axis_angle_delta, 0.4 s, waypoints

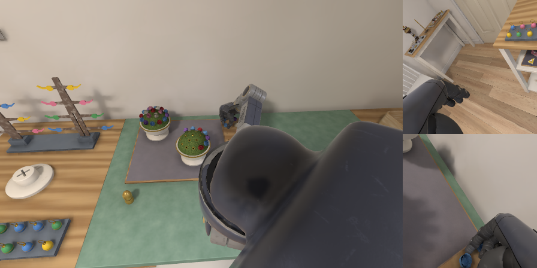R 319 -731 51, 0 0 -100, 89 -46 0, 11, tips 15 28 125, 15 65 126, 6 44 74, -10 41 66, -21 40 59. L 422 442 294, 0 0 -100, -100 0 0, 96, tips 15 12 123, 21 -106 124, 4 -106 125, -13 -107 122, -28 -104 102. Base. Head -60 43. Camera 73 -72 637, 36 -63 -68, -87 -50 0

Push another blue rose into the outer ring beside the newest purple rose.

right position: 0.0 -0.1 0.4; gripper: 0.0; thumb: 0.1 0.6 -0.1; index: 0.1 -0.7 -0.1; middle: 0.0 0.0 -0.2; ring: 0.0 0.0 -0.2; little: 0.0 0.0 -0.2
left position: 0.0 0.0 0.0; rotation: -0.94 -0.12 -0.32 0.1
base: 0.0 0.0 0.0
head: 0.2 0.0
